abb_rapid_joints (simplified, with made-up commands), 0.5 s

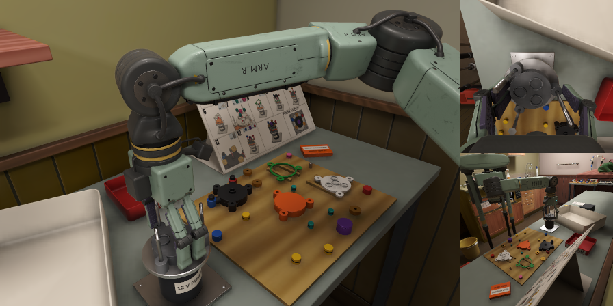R joints 15 108 -87 107 -72 88 161, 583 308 890, 0 0 -100, 93 36 0, 94. Torso joints 609. Base. Camera 200 349 1237, 83 -31 -47, -36 -93 -2
MoveAbsJ [14.6,108.2,-87.1,107.2,-71.8,87.6,161.4], v10, fine, tool0;
g_MoveTo 94.0;
Set_torso [609.0];
Set_base [0.0,0.0,0.0];

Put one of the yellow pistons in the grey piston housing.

MoveAbsJ [14.6,109.6,-83.8,105.5,-69.6,90.7,160.9], v30, fine, tool0;
